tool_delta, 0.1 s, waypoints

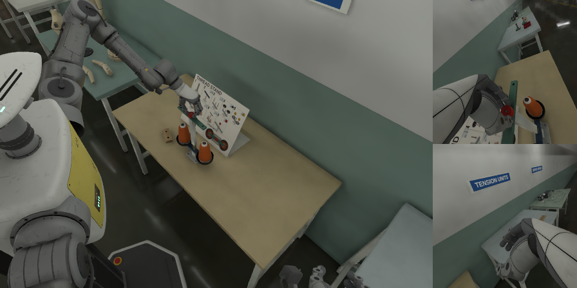R 226 553 133, 28 65 71, 93 0 -37, 36, tips 14 24 134, 26 77 136, 7 77 135, -11 43 71. L -121 866 911, 0 100 0, -96 1 29, 20, tips 15 -30 134, 25 -66 135, 7 -68 135, -11 -46 60. Base. Camera 1192, 0 77 64, 100 0 0

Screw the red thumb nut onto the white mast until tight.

R500500499500499501500t500498500i500500500m500500500r500500499 L500500501500499513485t504463484i497518493m498518492r500500500 B500500500
